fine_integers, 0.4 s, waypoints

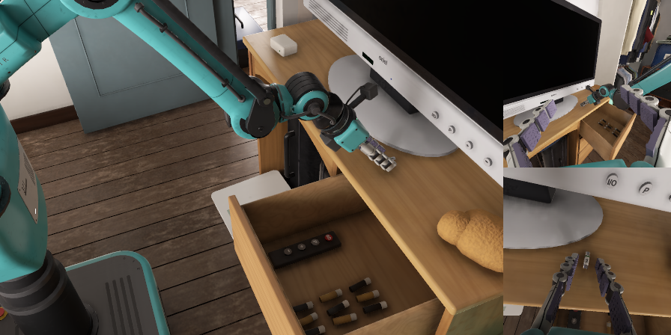R 803 -234 804, 66 -4 -75, -6 -100 0, 35. L 522 68 1116, 68 -73 -7, -68 -67 30, 116. Camera 327 -852 1482, 22 70 -68, 93 -35 -6
80255,-23435,80438,29133,-930,11038,3542,52201,6827,111602,18244,-4768,14871,11600

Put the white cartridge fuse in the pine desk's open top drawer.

80435,-23521,80238,29158,-930,11004,3542,52164,6794,111611,18233,-4773,14883,11600
